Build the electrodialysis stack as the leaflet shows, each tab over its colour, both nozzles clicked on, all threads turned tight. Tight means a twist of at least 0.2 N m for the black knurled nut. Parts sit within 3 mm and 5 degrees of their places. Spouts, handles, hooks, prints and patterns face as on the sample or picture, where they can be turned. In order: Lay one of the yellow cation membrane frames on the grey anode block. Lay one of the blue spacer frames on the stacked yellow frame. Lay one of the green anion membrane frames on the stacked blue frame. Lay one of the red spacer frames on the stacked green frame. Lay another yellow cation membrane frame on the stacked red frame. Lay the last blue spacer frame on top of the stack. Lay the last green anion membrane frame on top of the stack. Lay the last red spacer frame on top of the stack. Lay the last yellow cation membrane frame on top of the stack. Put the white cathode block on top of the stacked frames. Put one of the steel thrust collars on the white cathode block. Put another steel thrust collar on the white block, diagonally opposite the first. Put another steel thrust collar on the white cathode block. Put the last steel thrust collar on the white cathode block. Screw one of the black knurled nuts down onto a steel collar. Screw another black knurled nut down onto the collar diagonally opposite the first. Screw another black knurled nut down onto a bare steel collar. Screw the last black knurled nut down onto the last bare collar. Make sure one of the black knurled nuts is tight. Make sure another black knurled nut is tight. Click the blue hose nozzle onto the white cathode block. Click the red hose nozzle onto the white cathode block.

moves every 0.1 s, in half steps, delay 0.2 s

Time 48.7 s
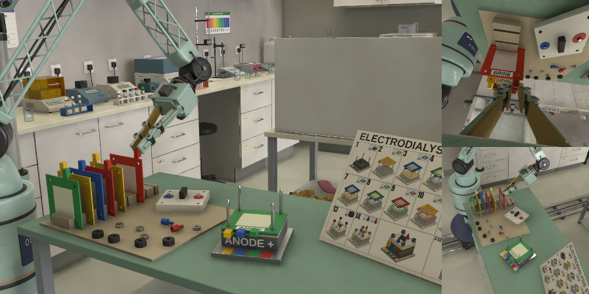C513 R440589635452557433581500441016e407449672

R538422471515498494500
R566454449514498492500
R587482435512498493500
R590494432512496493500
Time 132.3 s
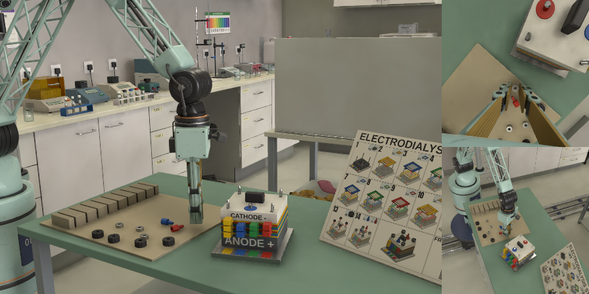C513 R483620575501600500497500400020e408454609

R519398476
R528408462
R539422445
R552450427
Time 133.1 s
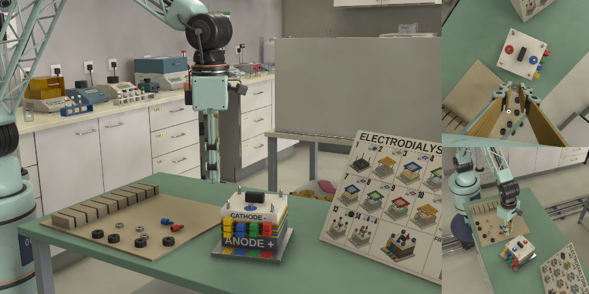C513 R497590556499600501497501400020e403451605

R522536468
R510532488
R503516497
R500506500
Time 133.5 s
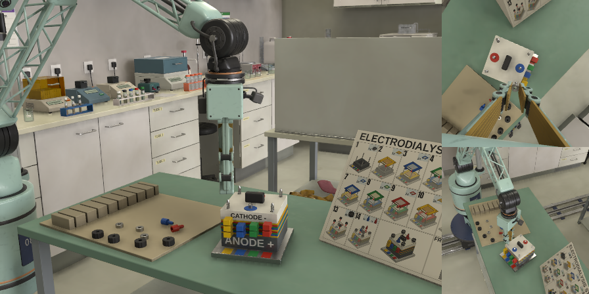C513 R504593547499600501497501400020e410460598

R500502500
hold
hold
R501508502
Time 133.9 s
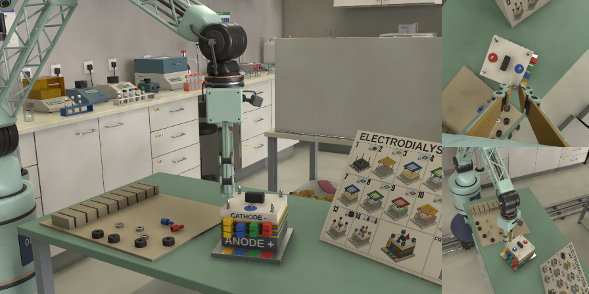C513 R504595547500600500497500400020e411460598

R501516502
R501522502
R500524500
R500524500
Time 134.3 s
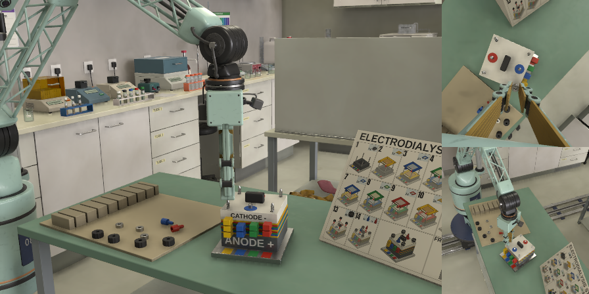C513 R504597547500600500497500400020e411460598

R500522500
R500514500
hold
hold
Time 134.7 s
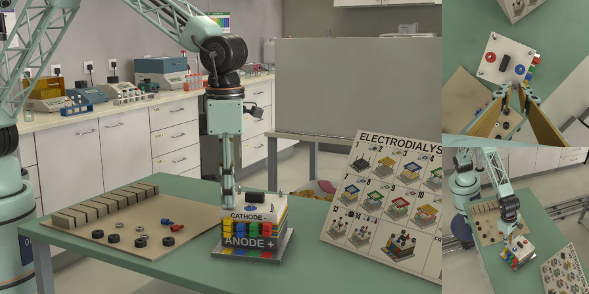C513 R504602547500600500497500400020e413462597

hold
R500500500500500500510
hold
hold
hold
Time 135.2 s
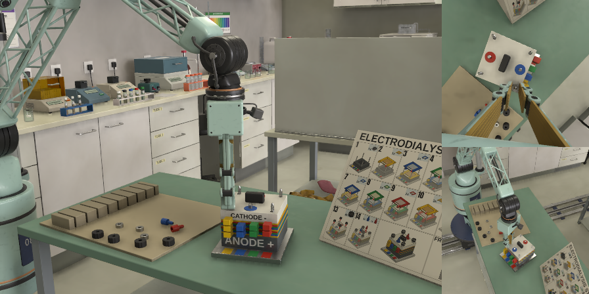C513 R504602547500600500497500400020e413462597

hold
hold
R500476500
R495452504
R471442515500496500500
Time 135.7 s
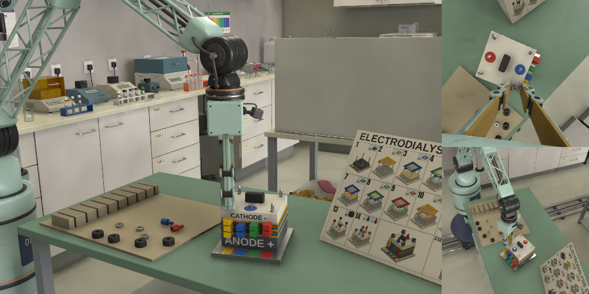C513 R504602547500600500497500400030e413462597

R443456530500492500500
R421478540500490500500
R409494547501490502500
R408514545501488502500
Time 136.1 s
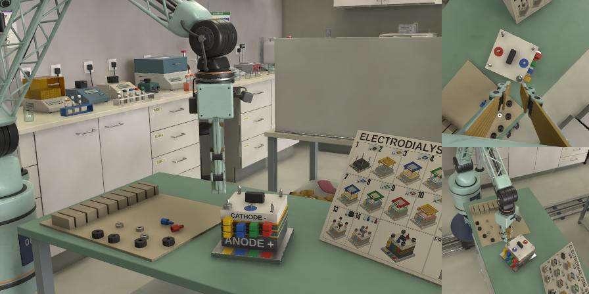C513 R499593550500600500499500400030e406455601

R408526545501488504503
R410534545501488504500
R414542545501490504500
R414544545503490503500
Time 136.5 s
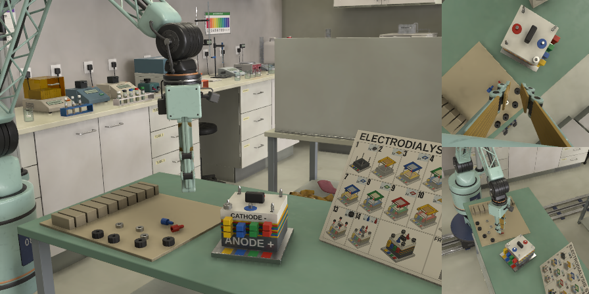C513 R480595559501600499508499400030e393445607

R414544543503488503500
R414542543501488504500
R417542542501490504500
R430544535501492504500
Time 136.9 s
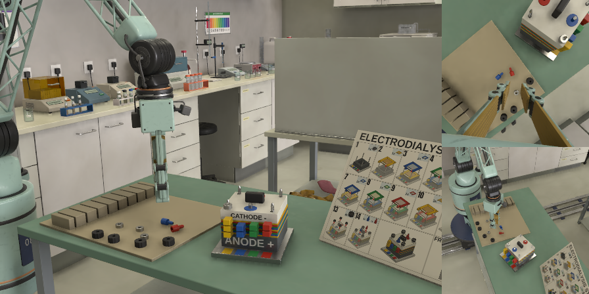C513 R460605569501600500517499401033e385440611

R446546527501492504500
R466548517
R482546509
R494532502
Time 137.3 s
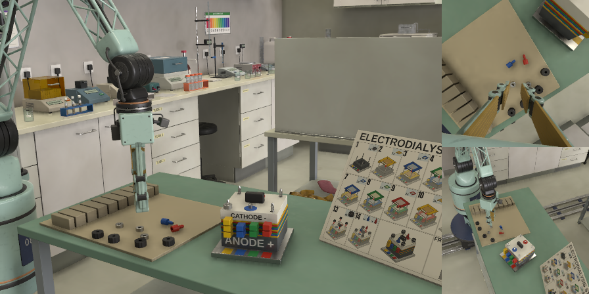C513 R446614576501600499523499403033e381438613

R498514501
R500504500
hold
hold
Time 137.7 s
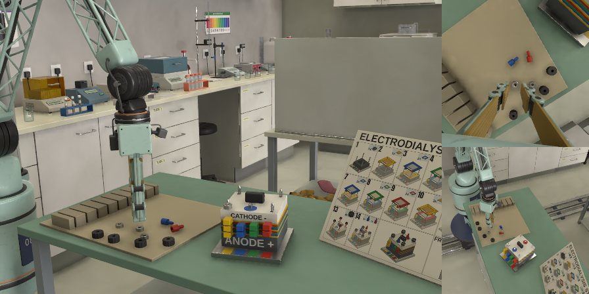C513 R445620576500600500523500403033e385440611

R500518500499500498497
R498534501
R498542501
R501532502
R501520502
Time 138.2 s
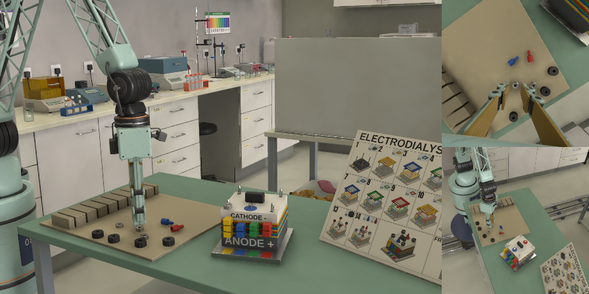C513 R445623576500600500523500403033e387441609

hold
hold
R500500500500500500487
hold
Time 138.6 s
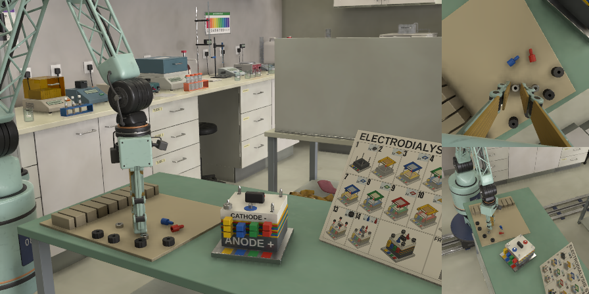C513 R445628576500600500523500403030e390443608

hold
hold
R500500500500500500495
hold
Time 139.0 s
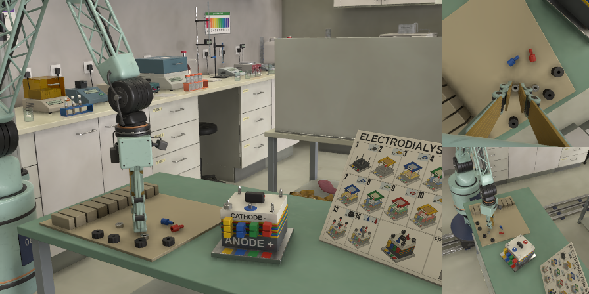C513 R445628576500600500523500403020e390443608

hold
R502474499
R507448497
R531430497
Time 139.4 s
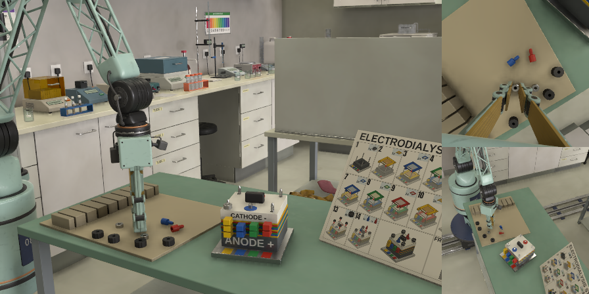C513 R445628576500600500523500403020e390443608

R563432491
R584436490
R593440486
R596444487
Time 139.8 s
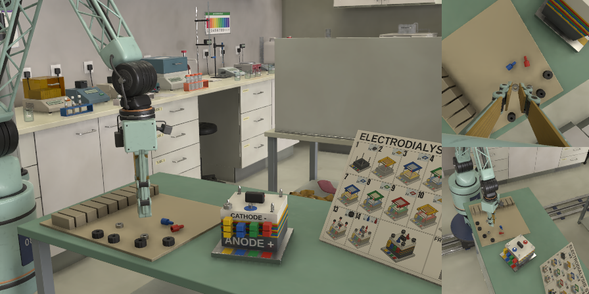C513 R451616576500600499523499403020e385440612

R596442487
R596444487
R597446485
R599452486
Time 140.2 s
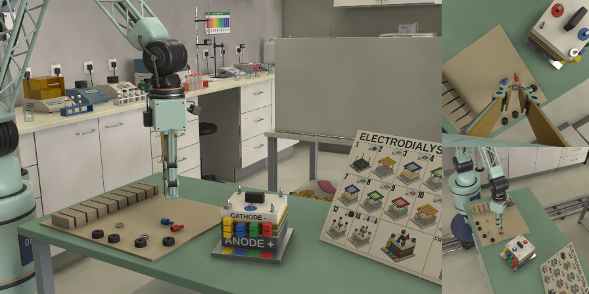C513 R470603573499600500523500403020e390442613

R604458486
R608472485
R610482484
R612494486
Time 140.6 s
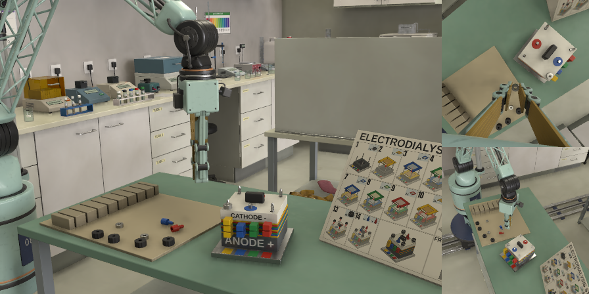C513 R490592571499600500523500403020e399447612

R612500486
R612502486
R612504486
R606506486
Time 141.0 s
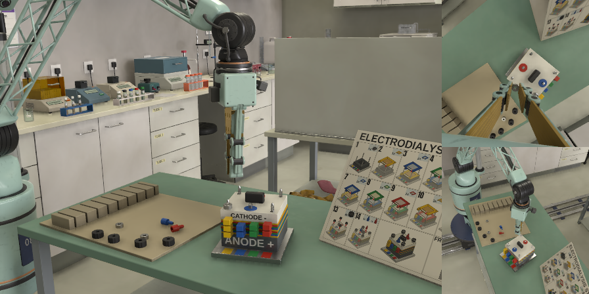C513 R512589568498600500523501403020e413458609

R594512488
R567524492
R541536495
R518530497
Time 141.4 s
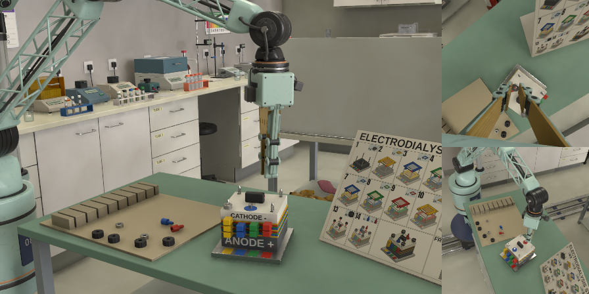C513 R532590565498600500523501403020e428472606

R506516498
hold
hold
hold
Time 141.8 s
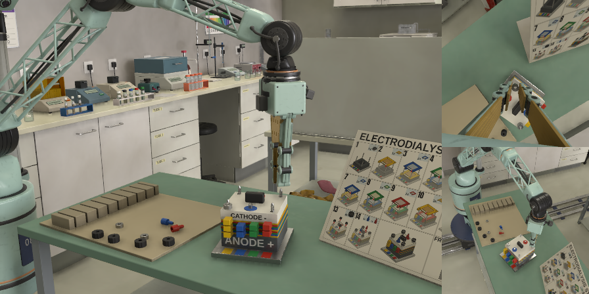C513 R538595565500600500523500403020e433477605

R501508502
R499516503
R498524501
R500524500
